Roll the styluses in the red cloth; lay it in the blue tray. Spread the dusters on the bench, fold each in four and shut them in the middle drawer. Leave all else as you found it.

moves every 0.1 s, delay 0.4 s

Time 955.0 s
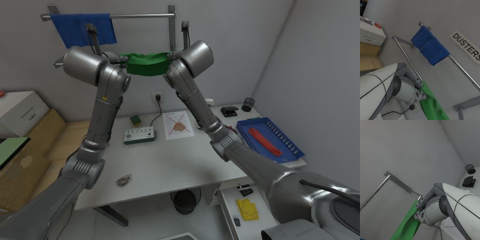C543 R490547398424525560565521573000t518545634i525554636m506551635r489552631e547606326 L443547389550524583586479454000t517456635i527445636m507444636r489449631e419607300 E489543

R502527491495500499500t504530486e504515487 L502527491495501499500t504467484e495512487
R502528493494500499500t504530486e504514488 L501528493494501499500t504467484e499512487
R501529496494500498500t504530486e503512489 L501529496493500499500t504467485e501511489
R500530499493500498500t504530486e503511490 L500530499493500499500t504467485e502510490
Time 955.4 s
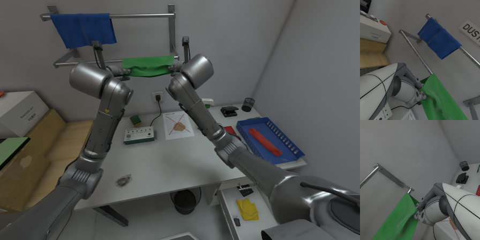C543 R491558394424530558565525572000t518545634i525554636m506551635r489552631e551612322 L443558386550529581586475456000t517456635i528445636m507444636r489449631e416613295 E489543

R500531500492500499500t504530486e502510490 L500531500493500499500t504467485e502510490
R500530500492500499500t504530486 L500530499492500498500t504467484e502509491
R500530499493500499500t504530486 L500530499492500498500t504467484e502508491
R500530499493500498500t504530486 L500530499493500499500t504467485e501508492
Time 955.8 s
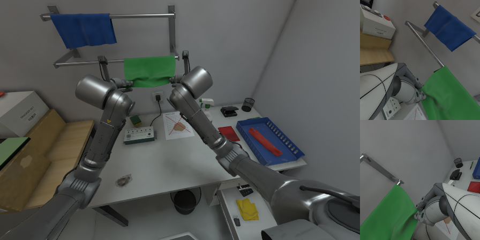C543 R491571392425536555565530570000t518545634i525555636m506551635r489552631e552618317 L444571383551535579586470458000t517456635i528445636m507444636r489449631e415618290 E489543

R501530499493500498500t504530486 L500530499493500499500t504467485
R501530499493500498500t504530486 L500530499493500499500t504467485
R500530500493500499500t504530486e506505494 L500530500492500499500t504467484
R500530500492500499500t504530486e516500499 L500530499492500499500t504467484
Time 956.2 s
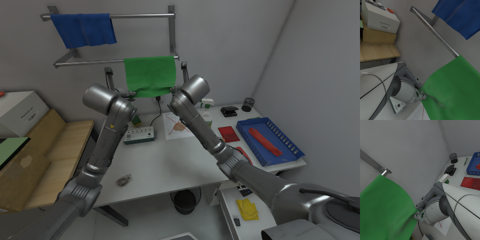C543 R491584392425542551566536566000t518545634i525555636m506551635r489552631e553622313 L444584383552542575585464461000t517456635i528445636m507444636r489449631e416622285 E489543

R501530500492500499500t504530486e516499500 L500529499493500499500t504467484
R502530499493500498500t504530486 L500530499493500499500t504467485
R501530499493499498500t504530486 L499531500493500498500t504467485
R500530499493500499500t504530486 L499530500493500498500t504467485e494502495
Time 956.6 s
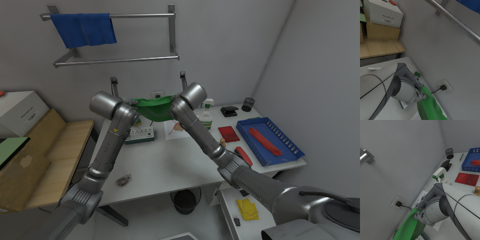C543 R491597392426549547567541562000t518545634i525555636m506551635r489552631e554625309 L444597383552549570584459465000t517456635i528445636m507444636r489449631e417625282 E489543

R500530500492500499500t504530486 L500530499493500499500t504467484e491500496
R500522499494500499500t504530486 L499522499494500500500t504467484e494500498
R500510499t504530486 L500511499t504467484
Rt504530486 Lt504467485
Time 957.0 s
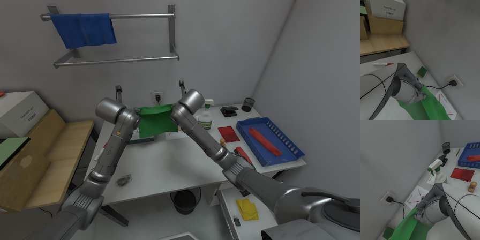C543 R492610392427555541567546558000t518545634i525555636m506551635r489552631e558627308 L443610383554554565583454470000t517456635i528445636m507444636r489449631e418628278 E489543

R501499499t504530486 Lt504467485
Rt504530486 Lt504467484
Rt504530486 Lt504467484
Rt504530486 Lt504467484
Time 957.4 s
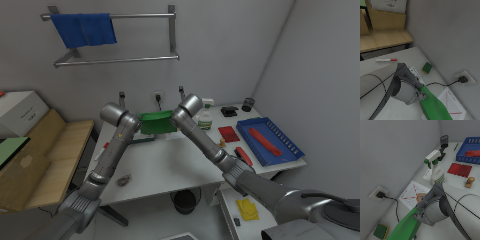C543 R492619392428559537568550554000t518545634i525555636m506551635r489552631e558628306 L443620383554559560583451473000t517456635i528445636m507444636r489449631e416628277 E489543

R500499500t504530486 L500500500t504467484
R500500500t504530486 Lt504467484
Rt504530486 Lt504467484
R500499499t504530486 Lt504467484
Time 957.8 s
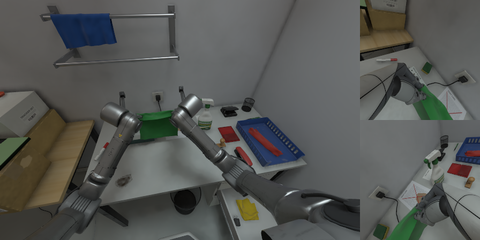C543 R492620392428559537568550554000t518545634i525555636m506551635r489552631e558628306 L443620383554559560583451473000t517456635i528445636m507444636r489449631e416628277 E489543

Rt504530486 Lt504467484
Rt504530486 Lt504467484
Rt504530486 Lt504467484
Rt504530486 Lt504467484
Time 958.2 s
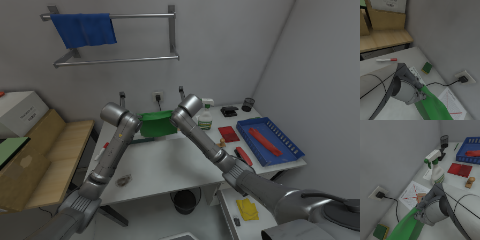C543 R492620393428559537568550554000t518545634i525555636m506551635r489552631e558628306 L443620384554559560583451473000t517456635i528445636m507444636r489449631e416628277 E489543

Rt504530486 Lt504467484
Rt504530486 Lt504467484
Rt504530486 Lt504467484
Rt504530486 Lt504467484
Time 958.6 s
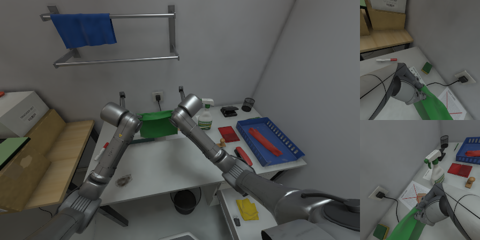C543 R491620393428559537568550554000t518545634i525555636m506551635r489552631e558628306 L443620384554559560583451473000t517456635i528445636m507444636r489449631e416628277 E489543

Rt504530486 Lt504467484
Rt504530486 Lt504467484
Rt504530486 Lt504467484
Rt504530486 Lt504467484
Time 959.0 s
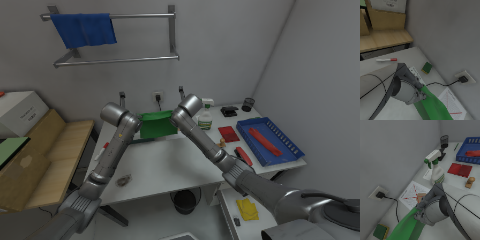C543 R491620393428559537568550554000t518545634i525555636m506551635r489552631e558628306 L443620384554559560583451473000t517456635i528445636m507444636r489449631e416628277 E489543

Rt504530486 Lt504467484
Rt504530486 Lt504467484
Rt504530486 Lt504467484
Rt504530486 Lt504467484
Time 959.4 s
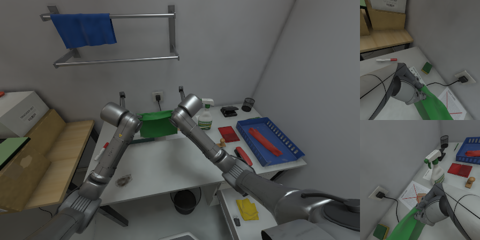C543 R491620393428559537568550554000t518545634i525555636m506551635r489552631e558628306 L443620384554559560583451473000t517456635i528445636m507444636r489449631e416628277 E489543

Rt504530486 Lt504467484
Rt504530486 Lt504467484
Rt504530486 Lt504467484
Rt504530486 Lt504467484
